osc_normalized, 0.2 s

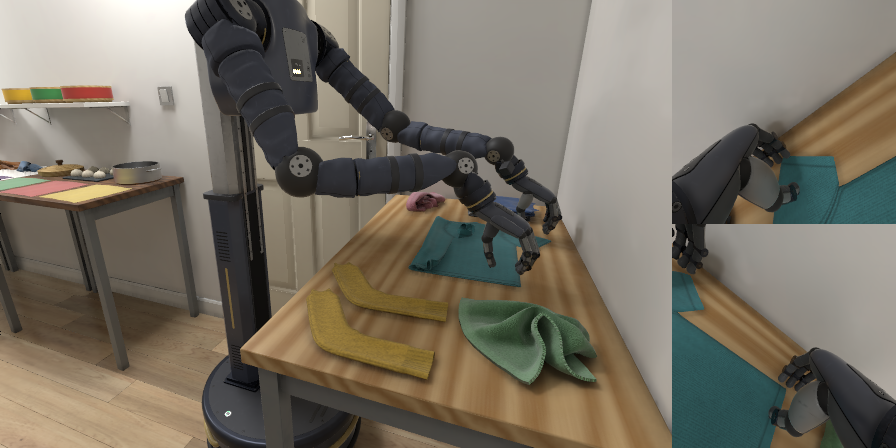R 632 -113 840, 3 -1 -100, 100 0 3, 36, tips 15 22 124, 21 72 125, 4 72 125, -13 73 122, -28 75 109. L 710 144 840, 3 0 -100, -100 0 -3, 36, tips 15 -21 124, 21 -72 125, 4 -72 125, -12 -73 122, -27 -74 109. Base. Camera 569 -894 1172, -35 88 -32, 93 37 -2

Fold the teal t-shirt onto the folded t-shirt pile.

[0.019, 0.002, -0.025, 0.001, 0.008, 0.000, 0.25, 0.000, 0.000, 0.000, 0.000, 0.000, 0.000, 0.000, 0.000, 0.000, 0.000, 0.000, 0.000, 0.000, 0.000, 0.000, 0.023, 0.002, -0.026, 0.000, 0.000, 0.000, 0.25, 0.000, 0.000, 0.000, 0.000, 0.000, 0.000, 0.000, 0.000, 0.000, 0.000, 0.000, 0.000, 0.000, 0.000, 0.000, 0.000, 0.000, 0.000]
